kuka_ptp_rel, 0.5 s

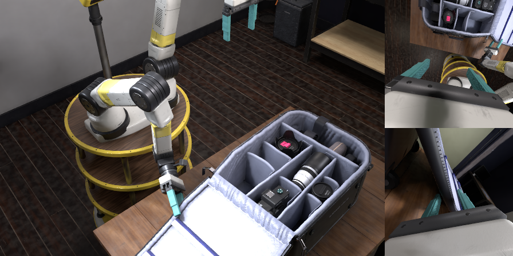R joints -12 56 0 137 35 -87 120, 614 -165 120, 88 -37 -29, 3 -57 82, 50. L joints 4 0 -1 70 -10 109 -9, 432 276 617, 0 0 -100, 0 -100 0, 110. Camera 1351 -655 1333, -59 45 -67, 63 77 -4

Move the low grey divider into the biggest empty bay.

R: PTP_REL {A1 0.88, A2 -0.09, A3 1.39, A4 0.30, A5 7.17, A6 2.95, A7 -1.37}
L: PTP_REL {A1 -0.55, A2 3.71, A3 0.46, A4 2.83, A5 0.38, A6 -6.25, A7 2.68}
L: GRIP(70.0)
